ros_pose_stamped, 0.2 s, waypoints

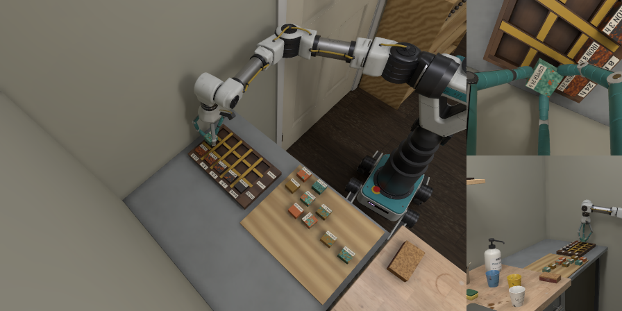R 537 -682 69, 8 -12 -99, 98 -14 10, 40, tips 0 -24 198, 23 14 199, -24 13 199. Base. Camera 965 -90 1145, -33 -37 -87, -61 79 -11
pose: {position: {x: 0.5369, y: -0.6823, z: 0.0690}, orientation: {x: 0.756, y: 0.650, z: -0.006, w: 0.072}}
gripper: {position: 0.0398}
thumb: {thumb_x: 0.0000, thumb_y: -0.0240, thumb_z: 0.1983}
index: {index_x: 0.0235, index_y: 0.0135, index_z: 0.1990}
middle: {middle_x: -0.0243, middle_y: 0.0133, middle_z: 0.1990}
base: {forward: 0.0000, left: 0.0000, turn_left: 0.000}

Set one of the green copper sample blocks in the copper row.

pose: {position: {x: 0.5371, y: -0.6817, z: 0.0607}, orientation: {x: 0.755, y: 0.652, z: -0.004, w: 0.073}}
gripper: {position: 0.0250}
thumb: {thumb_x: 0.0000, thumb_y: -0.0187, thumb_z: 0.1971}
index: {index_x: 0.0083, index_y: 0.0085, index_z: 0.1950}
middle: {middle_x: -0.0094, middle_y: 0.0078, middle_z: 0.1949}
